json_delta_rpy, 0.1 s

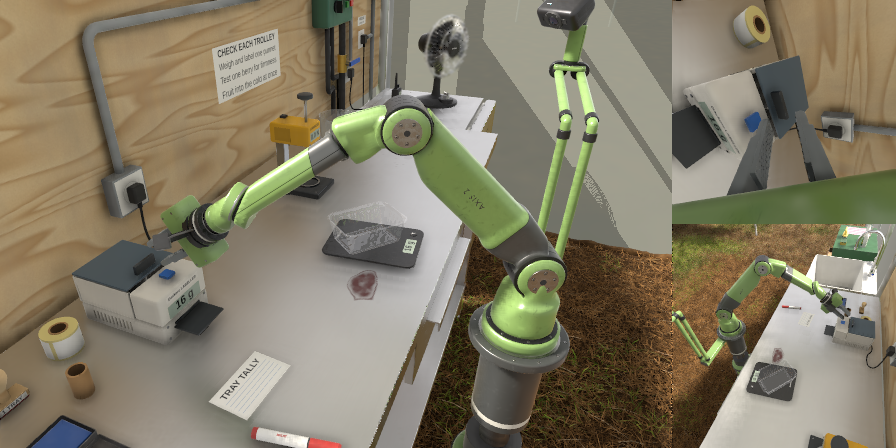R 624 180 159, 82 0 -57, 57 0 82, 30. Camera 36 734 647, 34 -79 -50, -92 -39 -1

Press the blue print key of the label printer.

{"arm": {"position": {"x": 1.4, "y": 0.0, "z": -3.6}}}
